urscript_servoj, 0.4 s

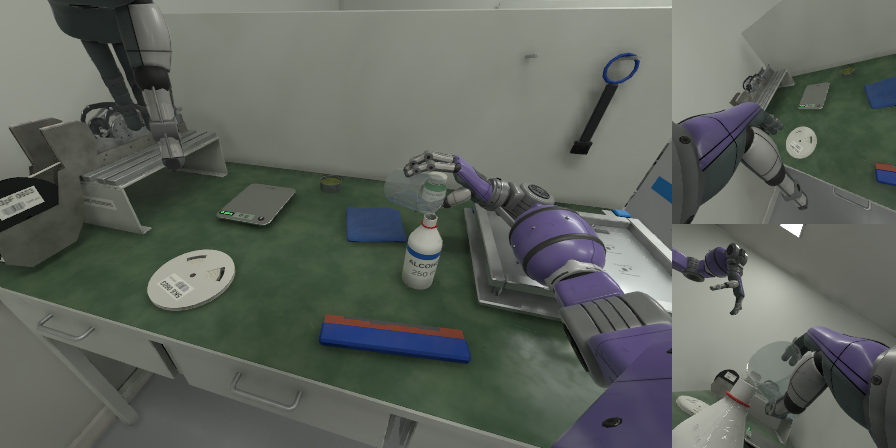R joints 53 49 13 55 141 -86 -85, 528 -423 201, 56 75 -36, 20 30 93, 68, tips 16 5 124, 21 88 125, 4 89 125, -12 85 122. L joints 150 17 -82 96 87 -98 79, 472 -34 385, 0 0 -100, -100 0 0, 96, tips 15 12 123, 21 -106 124, 4 -106 125, -13 -107 122. Torso joints 417. Camera 169 -43 465, 72 -40 -57, -49 -87 0
servoj([0.9216, 0.8567, 0.2219, 0.9533, 2.4576, -1.5016, -1.4848]) # right
rq_move(74) # right
set_thumb([0.016, 0.005, 0.124]) # right
set_index([0.021, 0.088, 0.125]) # right
set_middle([0.004, 0.089, 0.125]) # right
set_ring([-0.012, 0.085, 0.122]) # right
servoj([2.6263, 0.2938, -1.4275, 1.6792, 1.5220, -1.7018, 1.3798]) # left
rq_move(0) # left
set_thumb([0.015, 0.012, 0.123]) # left
set_index([0.021, -0.106, 0.124]) # left
set_middle([0.004, -0.106, 0.125]) # left
set_ring([-0.013, -0.107, 0.122]) # left
set_torso([0.417])

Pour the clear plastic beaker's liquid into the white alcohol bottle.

servoj([0.9181, 0.8525, 0.2323, 0.9556, 2.4611, -1.5068, -1.5011]) # right
rq_move(114) # right
set_thumb([0.016, 0.015, 0.124]) # right
set_index([0.021, 0.083, 0.125]) # right
set_middle([0.004, 0.086, 0.125]) # right
set_ring([-0.012, 0.084, 0.122]) # right
